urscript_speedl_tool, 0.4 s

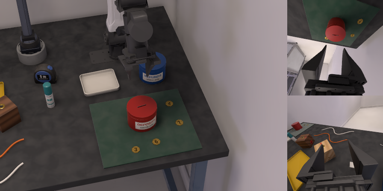R -704 1017 917, 77 22 -61, -63 3 -78, 75. L -20 958 1011, 11 93 -36, 96 -1 27, 50. Camera 1136, 0 72 70, 100 0 0

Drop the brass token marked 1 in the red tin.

speedl(in_tool([0.000, 0.000, 0.000, 0.00, 0.00, 0.00]), a=5) # right
rq_move(0) # right
speedl(in_tool([0.025, -0.001, -0.030, 0.03, 0.16, 0.04]), a=5) # left
rq_move(86) # left
